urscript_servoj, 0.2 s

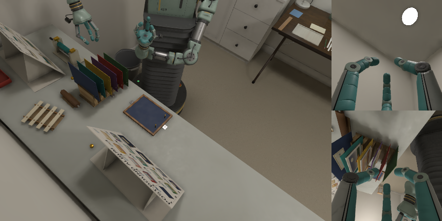R joints 43 103 -42 122 -87 72 43, 355 -413 229, 31 37 -88, -72 70 4, 40, tips 0 -28 147, 24 14 147, -24 14 147. L joints 45 -8 -90 89 25 110 57, 358 -129 362, 27 7 96, -95 15 26, 40, tips 0 28 147, 24 -14 147, -24 -14 147. Torso joints 362. Base. Camera 1272 -93 968, -56 9 -82, -2 99 12
servoj([0.7581, 1.8056, -0.7303, 2.1328, -1.5109, 1.2647, 0.7581]) # right
rq_move(184) # right
set_thumb([0.000, -0.028, 0.147]) # right
set_index([0.024, 0.014, 0.147]) # right
set_middle([-0.024, 0.014, 0.147]) # right
servoj([0.7851, -0.1377, -1.5660, 1.5585, 0.4345, 1.9213, 0.9927]) # left
rq_move(184) # left
set_thumb([0.000, 0.028, 0.147]) # left
set_index([0.024, -0.014, 0.147]) # left
set_middle([-0.024, -0.014, 0.147]) # left
set_torso([0.362])
set_base([0.000, 0.000, 0.0000])

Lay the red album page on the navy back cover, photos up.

servoj([0.7711, 1.8044, -0.8008, 2.1284, -1.4666, 1.1743, 0.6956]) # right
rq_move(183) # right
servoj([0.7743, -0.1517, -1.5880, 1.5487, 0.6195, 1.9536, 1.0652]) # left
set_thumb([0.000, 0.028, 0.146]) # left
set_index([0.025, -0.014, 0.147]) # left
set_middle([-0.025, -0.014, 0.147]) # left
set_base([0.000, 0.000, 0.0001])
